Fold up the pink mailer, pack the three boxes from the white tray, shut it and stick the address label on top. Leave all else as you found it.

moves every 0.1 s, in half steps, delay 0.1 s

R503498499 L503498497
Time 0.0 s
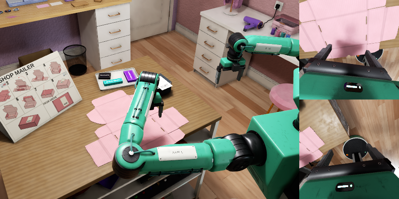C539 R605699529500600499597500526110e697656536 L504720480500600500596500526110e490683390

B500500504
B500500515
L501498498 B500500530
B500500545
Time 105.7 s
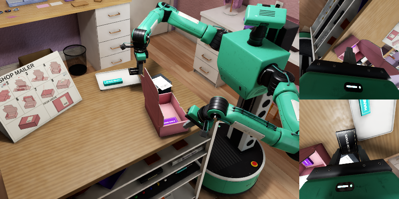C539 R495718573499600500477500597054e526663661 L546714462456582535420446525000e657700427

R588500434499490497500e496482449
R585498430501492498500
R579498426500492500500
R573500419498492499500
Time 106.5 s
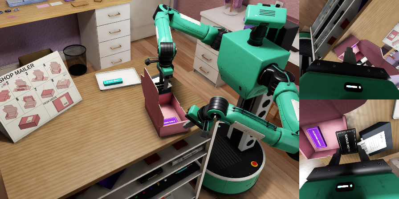C539 R526719539500600500467500595054e525657632 L546714462456582535420446525000e657700427

R519568436e499534426
R510590463
R505604487
R501602498
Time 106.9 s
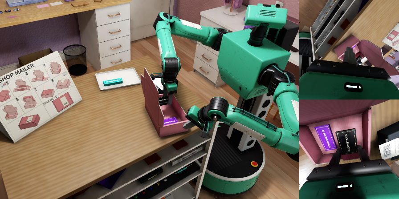C539 R531732524500600500467500595054e525663617 L546714462456582535420446525000e657700427

R501574503
R501542503
R501516503
hold
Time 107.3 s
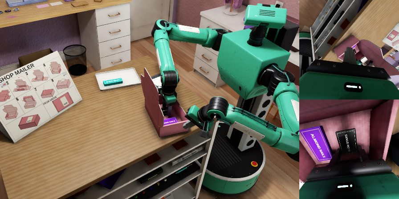C539 R531749524500600500467500595054e523672614 L546714462456582535420446525000e657700427

hold
hold
R501500503500500500510
hold
hold
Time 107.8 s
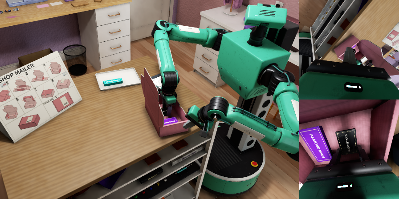C539 R531749524500600500467500595057e523672614 L546714462456582535420446525000e657700427

hold
R501474503
R501432503e509464504
R500400506
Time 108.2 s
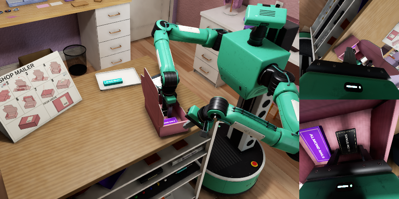C539 R531748524500600500467500595064e523672614 L546714462456582535420446525000e657700427

R499392513
R495402530
R486418552
R479440576e500472571
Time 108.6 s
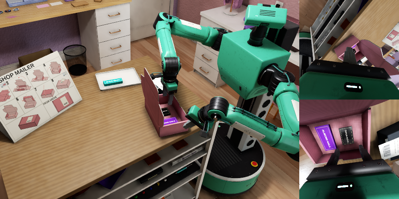C539 R530727526500600500467500595064e525661619 L546714462455582535420446525000e657700427

R474464593
R466482598
R454492596
R438496585500500500497e498514577
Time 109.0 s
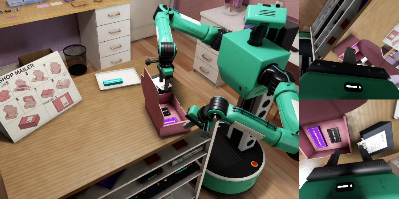C539 R524718544500600499467501595064e525658638 L546714462456582535420446525000e657700427

R428498575500500500497e500514560
R417498564e500516545
R412500555
R406500547502498501500
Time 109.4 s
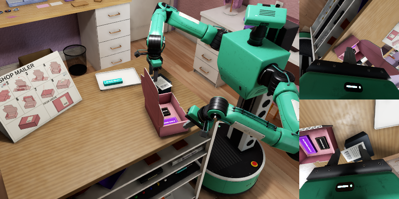C539 R509718560500600499467501594061e525661652 L546714462456582535420446525000e657700427

R404502537
R403502535
R403504535
R403508535500500500497e492514482
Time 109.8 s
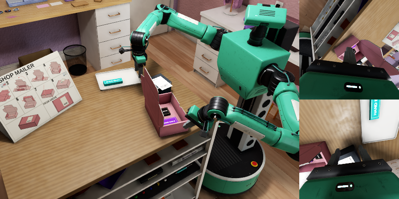C539 R488719569501600500466500594061e524665655 L546714462456582535420446525000e657700427

R404510535500500500497
R408518537
R414532539
R419546543
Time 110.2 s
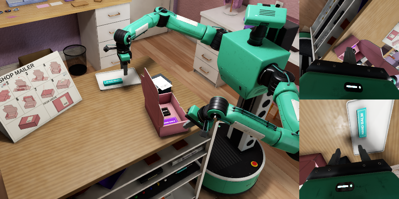C539 R467721576501600500466501594058e522669652 L546714462456582535420446525000e657700427

R428560547
R451552537
R480526518
R499502504
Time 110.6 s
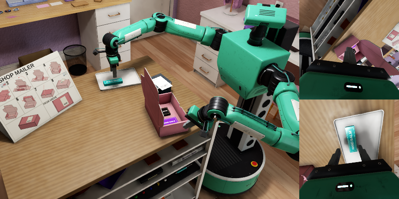C539 R452733585501600500466500594058e520676649 L546714462456582535420446525000e657700427

hold
hold
R501524503499500502497
R501548503500500500496
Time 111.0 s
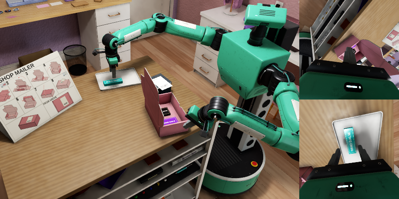C539 R452733585500600500466500594058e520676650 L546714462456582535420446525000e657700427

R502558505500500500497
R503554503
R503546503
R502532501e497512490
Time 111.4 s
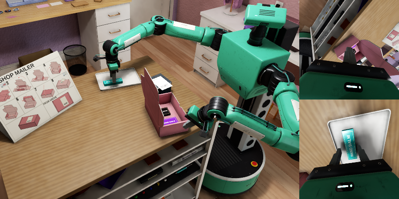C539 R452744586500600500466500594052e519682651 L546714462456582535420446525000e657700427

R502516501
hold
R502498501
R502498501500500500497
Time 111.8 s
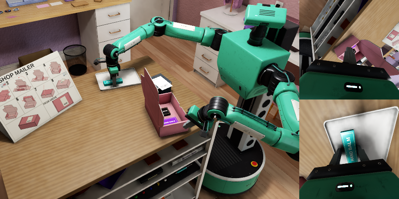C539 R452749586500600500466500594052e519683651 L546714462456582535420446525000e657700427

hold
R502498501500500500497
hold
R502498501500500500497
